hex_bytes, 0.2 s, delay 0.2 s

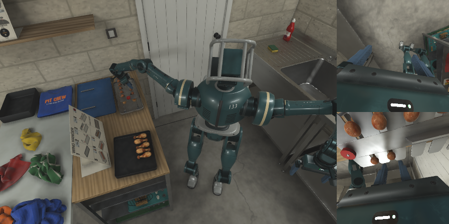R -357 995 1220, 38 92 13, -32 0 95, 31. L 546 827 363, 0 100 0, -95 0 31, 110. Base. Camera 1998, -4 73 68, 100 6 0

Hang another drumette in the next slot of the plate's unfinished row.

7FE8027FB800800800B78800800800800800800000800800800
